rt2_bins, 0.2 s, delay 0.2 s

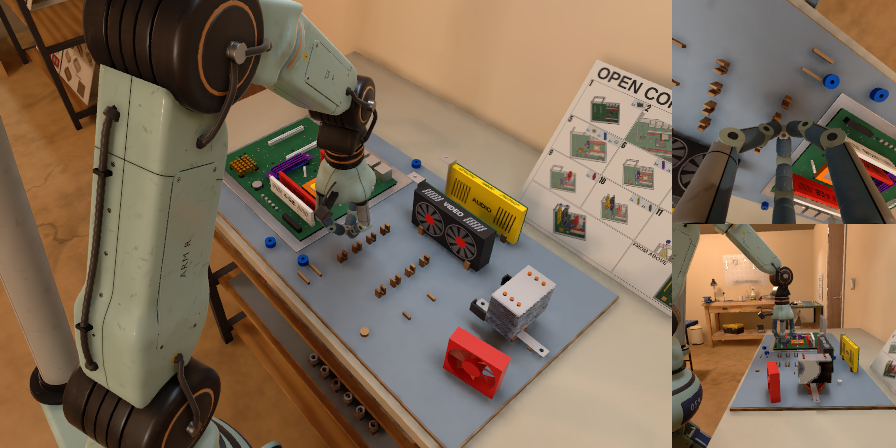R 362 149 77, 1 0 -100, 0 100 0, 7, tips 0 -12 146, 10 6 146, -10 5 146. Base. Camera -29 -344 726, 42 56 -71, 78 -63 -4

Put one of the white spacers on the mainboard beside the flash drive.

0 138 166 129 128 128 128 255 128 128 128 128 128 128 128 128 128 128 128 128
